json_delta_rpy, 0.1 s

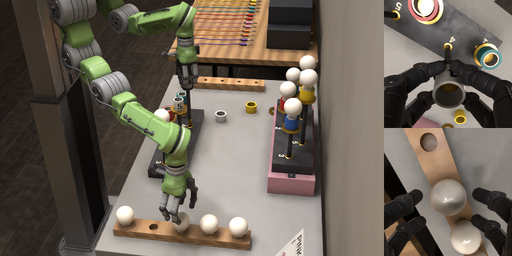R 445 -495 106, 0 0 -100, 33 94 0, 58, tips 18 -37 147, 18 37 147, -18 37 147, -18 -37 146. L 365 44 230, 0 0 -100, -51 86 0, 4, tips 20 9 146, 18 -10 145, -18 -10 145, -18 11 145. Base. Camera 728 -1550 1121, -18 81 -56, 98 19 -4

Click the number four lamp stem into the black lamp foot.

{"right": {"grip": 0.45}, "left": {"position": {"x": -0.3, "y": 0.2, "z": -0.9}, "grip": 0.00}}
